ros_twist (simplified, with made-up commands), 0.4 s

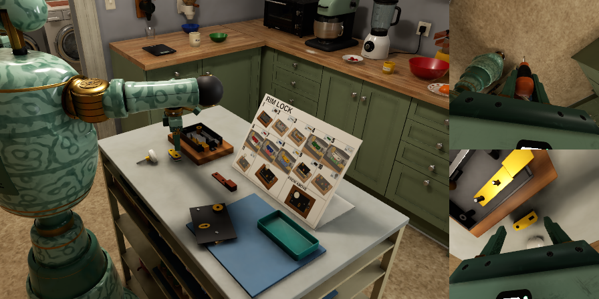R 402 -268 70, 0 1 -100, -81 -59 0, 79. L 402 514 274, 0 0 -100, 100 8 0, 28. Base. Camera -669 -955 797, 78 35 -52, 41 -91 0

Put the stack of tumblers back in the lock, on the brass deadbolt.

right_twist: {linear: {x: -0.015, y: 0.024, z: -0.071}, angular: {x: 0.00, y: -0.01, z: 0.91}}
right_gripper: {position: 0.079}
left_twist: {linear: {x: 0.000, y: 0.000, z: 0.000}, angular: {x: 0.00, y: 0.00, z: 0.00}}
left_gripper: {position: 0.000}
cmd_vel: {linear: {x: 0.000, y: 0.000}, angular: {z: 0.000}}
